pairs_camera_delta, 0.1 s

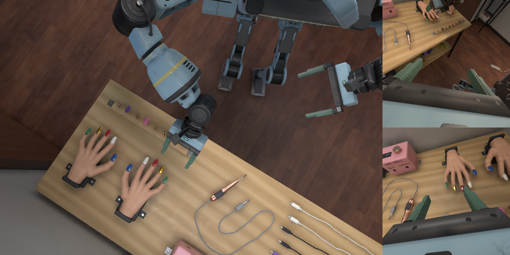R -49 96 911, -39 70 60, -85 -53 7, 80. L 339 -95 827, -75 19 64, -15 -98 12, 110. Camera 1069, 0 -16 -99

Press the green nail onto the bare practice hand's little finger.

done
